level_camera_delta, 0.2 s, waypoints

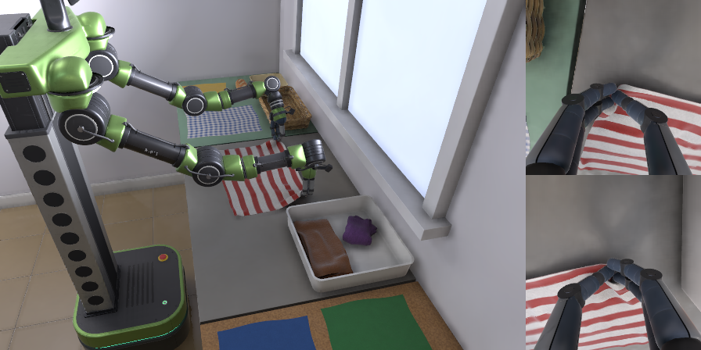R 159 935 1148, 0 100 2, 1 2 -100, 0, tips 0 -7 145, 12 0 145, -12 6 147. L 64 935 1534, 1 100 -2, 45 -2 -89, 0, tips 0 6 146, 12 -4 147, -12 -5 147. Base. Camera 975, 0 60 80, 100 1 0

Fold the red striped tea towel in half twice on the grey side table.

R500500500t500511495i500495497m500490495 L500500500t500488494i500509496m500510496 B500500500
